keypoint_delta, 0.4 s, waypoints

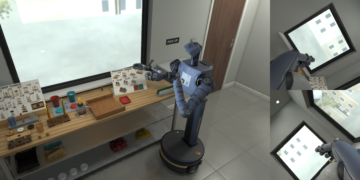R 51 838 1873, -25 -17 -95, -89 -33 30, 96, tips 15 -12 123, 21 106 124, 4 106 125, -13 107 122, -28 104 102. L 130 668 1418, -89 -17 43, 44 0 90, 96, tips 15 12 123, 21 -106 124, 4 -106 125, -13 -107 122, -28 -104 102. Base. Camera 2041, 0 51 86, 100 -1 0

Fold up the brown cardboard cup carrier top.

R498501501500500500500500500 L497501501500500500500500500 B500500412
